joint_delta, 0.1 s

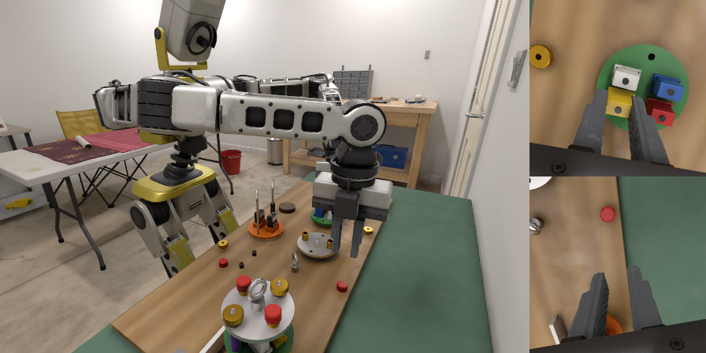R joints 96 19 -104 48 -78 85 -69, 599 -184 143, 0 0 -100, 99 12 0, 20. L joints 94 32 -111 94 -89 60 -27, 485 103 68, 11 -16 -98, -99 -4 -11, 21. Torso joints 376. Base. Camera 704 -578 424, -52 77 -36, 83 55 -2

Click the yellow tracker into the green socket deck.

R500500500501500500500500 L498505499502498498497479 B500500500
